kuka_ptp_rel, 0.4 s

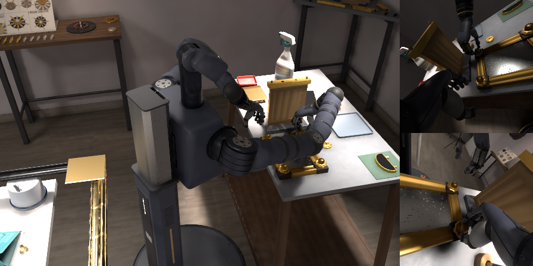R joints 73 6 -56 42 91 -96 -86, 602 -21 804, 0 0 -100, -49 87 0, 24, tips 14 27 124, 21 67 125, 4 64 125, -12 61 122, -28 63 109. L joints 93 36 -94 138 53 -94 102, 407 80 854, 0 0 -100, -100 1 0, 58, tips 15 -10 124, 21 -84 126, 4 -83 125, -12 -84 122, -28 -86 109. Torso joints 556. Base. Camera -561 -975 1887, 44 67 -60, 83 -56 -2

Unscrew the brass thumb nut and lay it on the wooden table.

R: PTP_REL {A1 -8.61, A2 13.23, A3 0.03, A4 30.80, A5 -12.57, A6 21.33, A7 49.95}
R: GRIP(26.4)
R: SET_index({index_x 0.0, index_y -1.9, index_z 0.0})
R: SET_ring({ring_x 0.0, ring_y 7.3, ring_z 0.0})
R: SET_little({little_x -0.1, little_y 6.4, little_z 0.0})
L: PTP_REL {A1 -0.13, A2 0.20, A3 -0.14, A4 0.06, A5 -0.25, A6 0.17, A7 -0.04}
L: GRIP(58.0)
SET_torso({t1 0.9})
